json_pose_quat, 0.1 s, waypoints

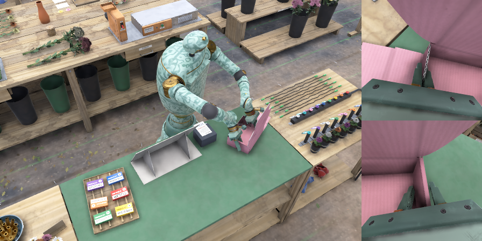R 555 -190 33, 59 -28 -76, -3 -94 33, 40. L 587 40 19, 54 -3 -84, -6 -100 -1, 2. Base. Camera 856 -1460 1632, -35 59 -73, 87 50 -1
{"right": {"position": [0.555, -0.190, 0.033], "rotation": [0.163, 0.937, 0.040, 0.306], "gripper": 0.040}, "left": {"position": [0.587, 0.040, 0.019], "rotation": [0.005, 0.958, -0.029, 0.284], "gripper": 0.002}, "base": [0.000, 0.000, 0.000]}

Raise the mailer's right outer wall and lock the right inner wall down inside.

{"right": {"position": [0.558, -0.192, 0.031], "rotation": [0.167, 0.932, 0.037, 0.319], "gripper": 0.042}, "left": {"position": [0.589, 0.039, 0.017], "rotation": [0.003, 0.958, -0.030, 0.286], "gripper": 0.000}, "base": [0.000, 0.000, -0.001]}
